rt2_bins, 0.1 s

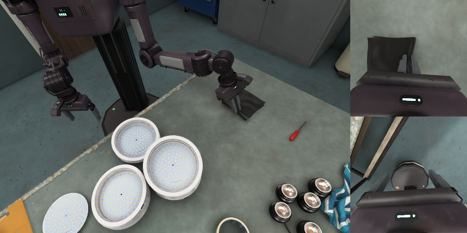R 396 -16 774, 0 0 -100, 0 -100 0, 110. L 366 622 777, 27 32 -91, 65 -75 -7, 10. Camera 877 455 1402, -60 -10 -79, -5 99 -9

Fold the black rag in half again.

0 128 128 128 128 128 128 0 127 129 127 130 130 128 243
